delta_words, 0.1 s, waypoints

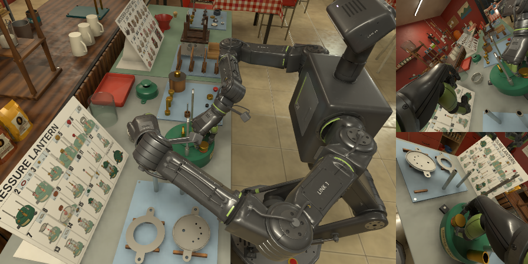R 56 717 655, -2 100 0, -86 -2 -50, 20, tips 14 22 124, 15 70 125, 7 45 70, -10 41 62, -21 40 56. L -106 562 526, -11 93 36, 28 37 -88, 28, tips 16 -17 107, 16 -76 108, 6 -44 74, -10 -40 66, -21 -39 59. Base. Camera 808, 4 71 71, 100 -5 0

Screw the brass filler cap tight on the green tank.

R near 1 tipright 1 open 3t489499500i511501500m500500499r500500500l500500500 L right 0 tipaway 0 open 1t500500500m500500499l499500500 B500500500
